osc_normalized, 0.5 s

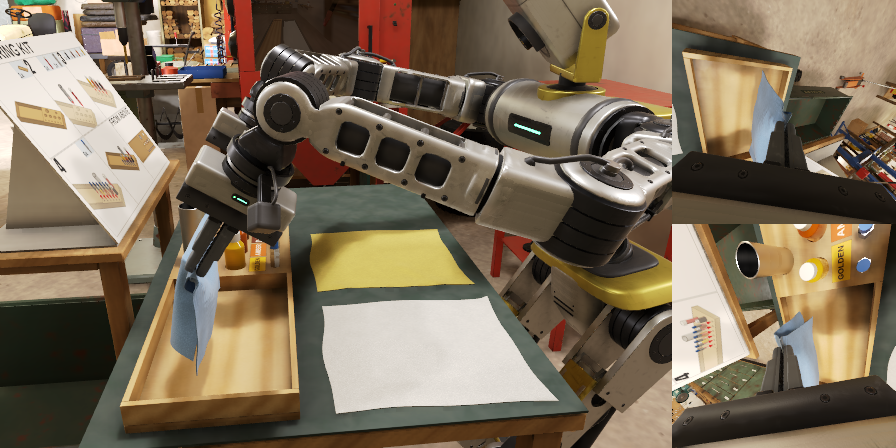R 622 10 190, 54 1 -84, -84 13 -53, 2. L 655 211 189, 49 -26 -83, 84 -13 53, 2. Base. Camera 649 778 453, -24 -90 -37, -96 26 -1

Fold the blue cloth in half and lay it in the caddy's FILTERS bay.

[0.301, -0.045, -0.062, -0.011, -0.074, 0.000, 1.00, 0.292, -0.048, -0.062, -0.014, -0.094, 0.005, 0.93, 0.000, 0.000, 0.000]
